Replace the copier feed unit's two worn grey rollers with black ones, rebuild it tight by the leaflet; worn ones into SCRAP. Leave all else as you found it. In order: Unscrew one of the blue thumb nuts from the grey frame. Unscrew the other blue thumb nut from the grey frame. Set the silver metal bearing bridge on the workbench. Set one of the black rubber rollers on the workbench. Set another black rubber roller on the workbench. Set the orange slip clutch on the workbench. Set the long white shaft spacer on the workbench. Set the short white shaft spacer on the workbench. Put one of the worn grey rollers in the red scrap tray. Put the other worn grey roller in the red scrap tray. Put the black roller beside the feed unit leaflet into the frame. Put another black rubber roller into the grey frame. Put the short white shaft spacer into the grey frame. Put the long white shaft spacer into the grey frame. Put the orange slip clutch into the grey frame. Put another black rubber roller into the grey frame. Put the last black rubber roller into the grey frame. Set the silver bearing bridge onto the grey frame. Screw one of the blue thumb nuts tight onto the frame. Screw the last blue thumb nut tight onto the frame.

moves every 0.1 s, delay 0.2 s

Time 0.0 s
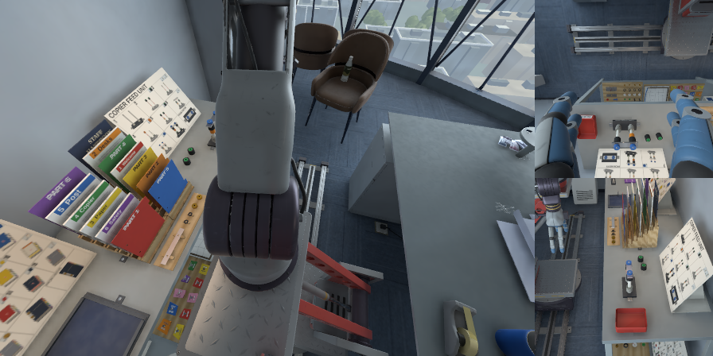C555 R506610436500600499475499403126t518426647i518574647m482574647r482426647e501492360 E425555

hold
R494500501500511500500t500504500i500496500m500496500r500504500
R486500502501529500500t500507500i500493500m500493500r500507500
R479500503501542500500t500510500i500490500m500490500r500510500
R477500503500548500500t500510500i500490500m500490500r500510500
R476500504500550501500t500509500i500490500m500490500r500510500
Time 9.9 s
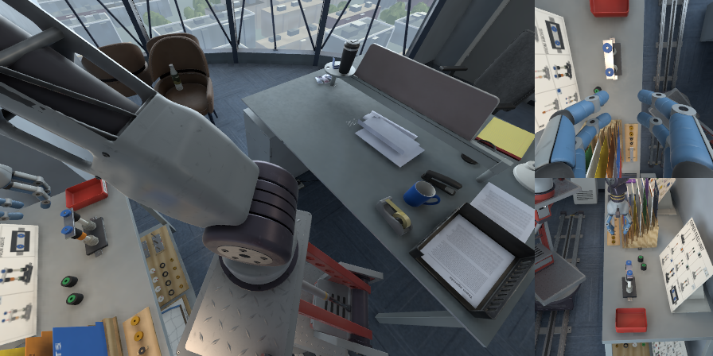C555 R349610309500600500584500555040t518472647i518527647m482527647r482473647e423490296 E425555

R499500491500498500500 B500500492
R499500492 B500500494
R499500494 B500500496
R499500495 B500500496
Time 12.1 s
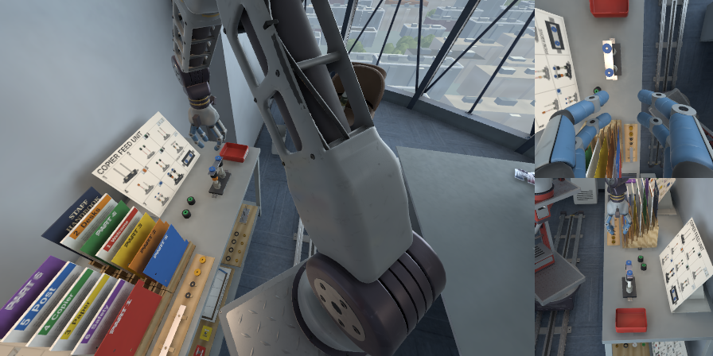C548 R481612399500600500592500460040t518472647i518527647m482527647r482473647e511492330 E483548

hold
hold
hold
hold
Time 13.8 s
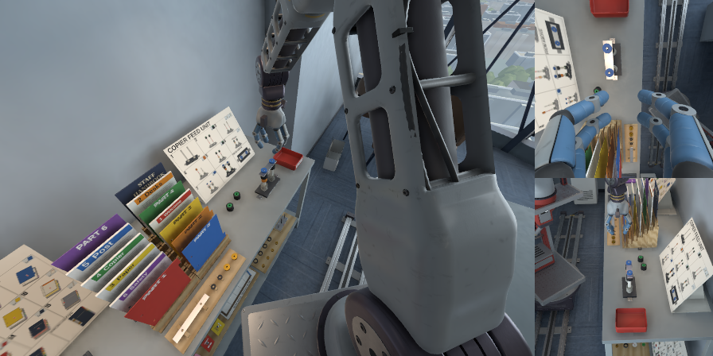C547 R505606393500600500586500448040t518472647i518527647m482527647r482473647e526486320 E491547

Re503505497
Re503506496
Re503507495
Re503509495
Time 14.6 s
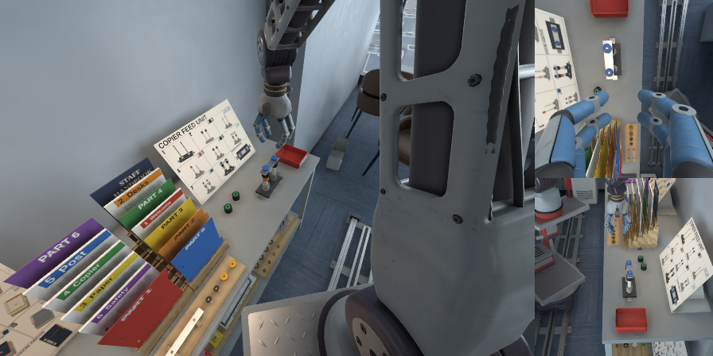C547 R507589380500600500586500448040t518472647i518527647m482527647r482473647e531475303 E491547

Re503512494
Re503513494
Re503514494
Re503515494
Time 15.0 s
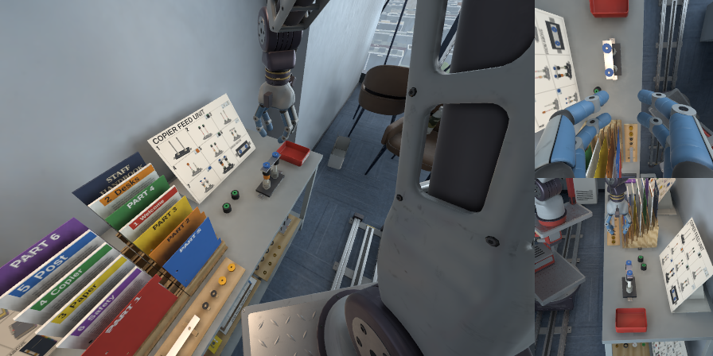C547 R508579375500600500586500448040t518472647i518527647m482527647r482473647e533471295 E491547

R500500500e503515494
Re503515494
Re503516494
R500501500e503517495
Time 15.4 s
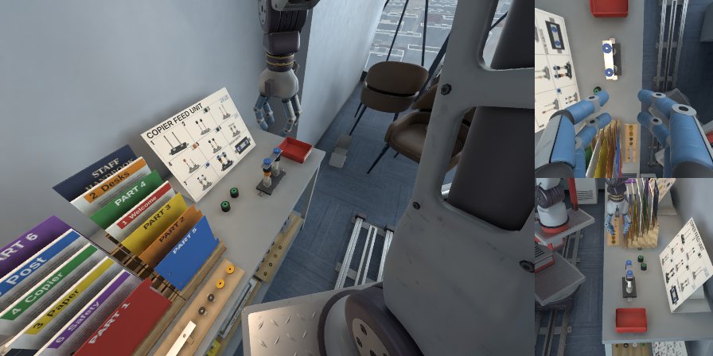C547 R509569370500600500586500448040t518472647i518527647m482527647r482473647e535467288 E491547

Re502515495
Re502512496
Re502510497
Re501509498
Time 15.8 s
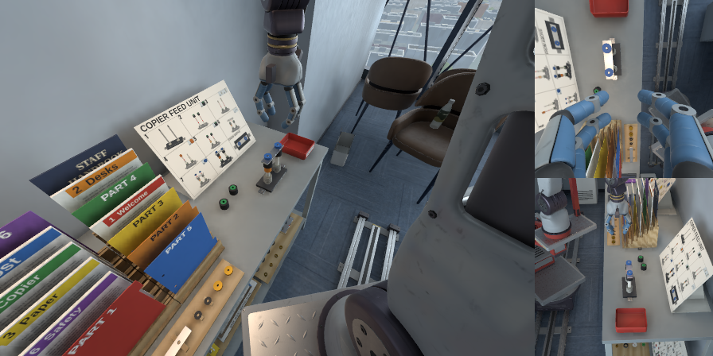C547 R509561367500600500586500448040t518472647i518527647m482527647r482473647e537465282 E491547

hold
Re501505499
hold
hold
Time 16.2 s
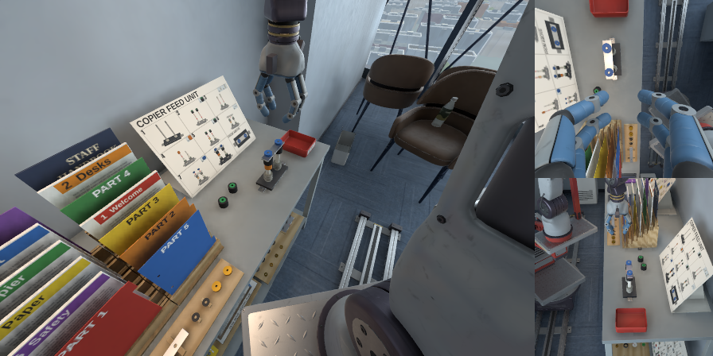C547 R509558366500600500586500448040t518472647i518527647m482527647r482473647e537465281 E491547

R500500500
hold
hold
R500502501
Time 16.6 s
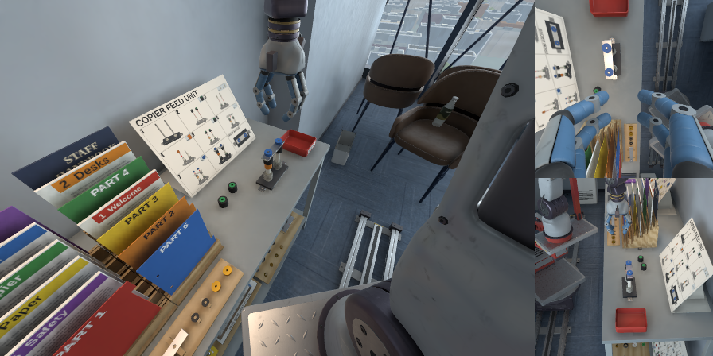C547 R509558366500600500586500448040t518472647i518527647m482527647r482473647e537465280 E491547

R496511505500499500500
R492523509500498500500
R488538512500497500500
R487547513500496500500
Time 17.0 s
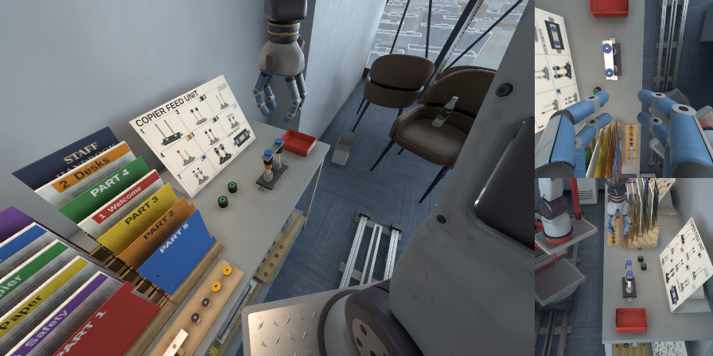C547 R508561367500600500586500449040t518472647i518527647m482527647r482473647e536466284 E491547

R488552512500496500500
R489550511501497500500
R492541508501497501500
R495531505
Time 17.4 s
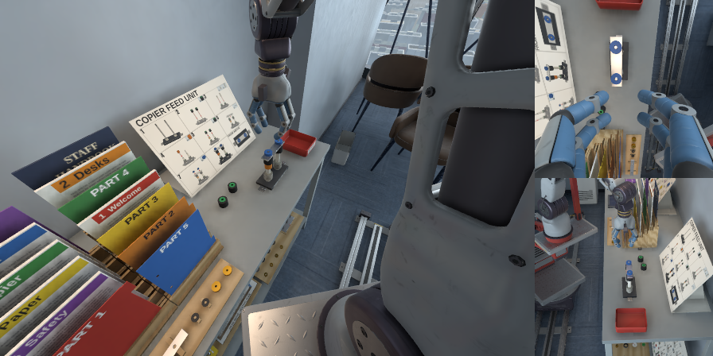C547 R503581372500600499589499454040t518472647i518527647m482527647r482473647e530471297 E491547

R498516503500499500500
R499506501
hold
hold
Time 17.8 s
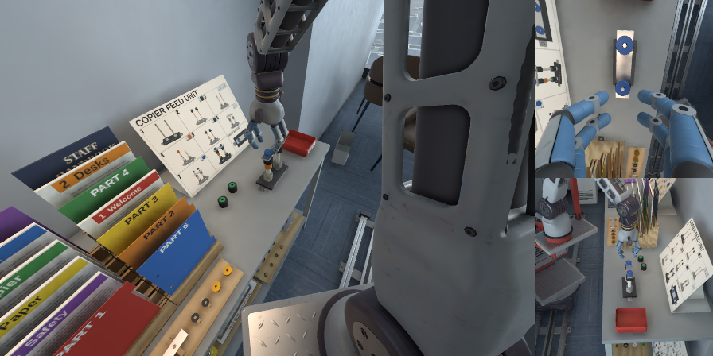C547 R501592375500600500590500456040t518472647i518527647m482527647r482473647e528474302 E491547

R499502501500506500500
R498504501500512500500
R497505501500515500500
R498504500500515500500
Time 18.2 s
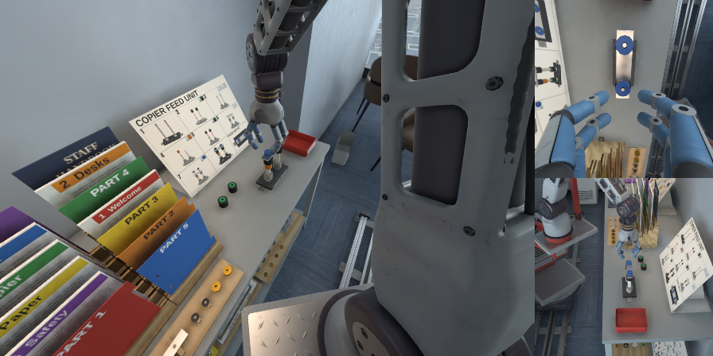C547 R501593375500600500586500449040t518472647i518527647m482527647r482473647e528474303 E491547

R498504501500515500500
R498505501500514501500
R498512500500509501500
R500517500t500502500i500498500m500498500r500502500
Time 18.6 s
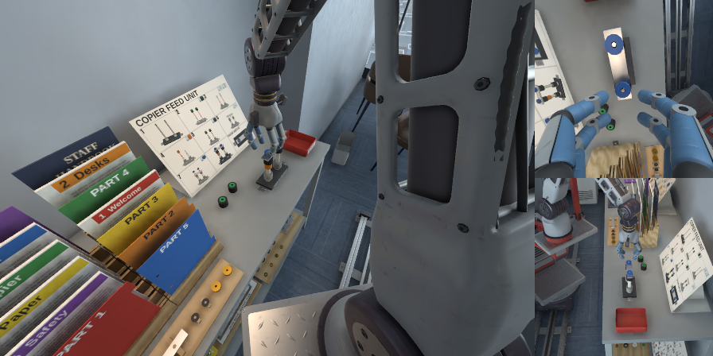C547 R500594375500600500574500433040t518472647i518527647m482527647r482473647e527475304 E491547

R500517500t500506500i500495500m500495500r500505500
R500512500t500509500i500491500m500491500r500509500
R500507500t500511500i500489500m500489500r500511500
Rt500508500
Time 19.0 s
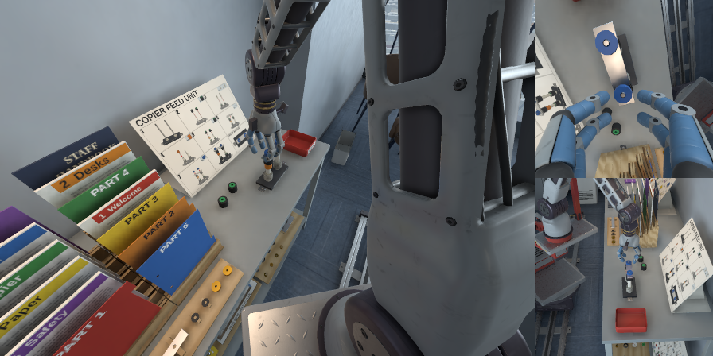C547 R499601375500600500570500429031t518477647i518523647m482523647r482477647e526477307 E491547

Rt500509497i500488496m500488496r500512496
Rt500521489i500470484m500473485r500527485
Rt500533480i500456470m500461472r500539472
Rt500534480i500456469
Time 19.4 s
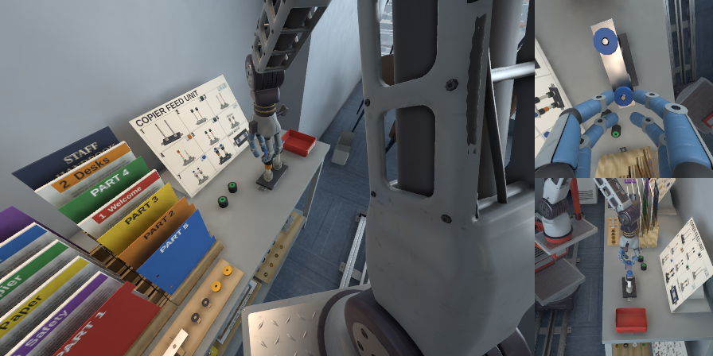C547 R499601375500600500571500429021t518481647i518518647m482508643r482492643e525477307 E491547

R500500499500499499500t500536479i500454468m500468478r500532478
R501499499500492499500
R502499498500484500500
R504499497500473500500m500468477r500532477
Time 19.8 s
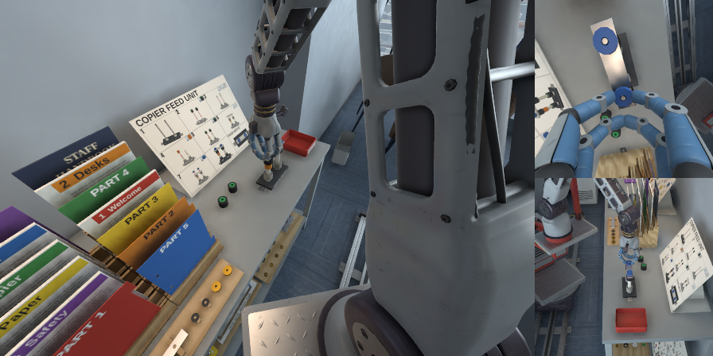C547 R500602375500600500574500432019t519482646i518517646m482505641r482495641e525477307 E491547

R506499497501463500500
R508499498501452500500
R509499499500443499500
R510499500500439499500
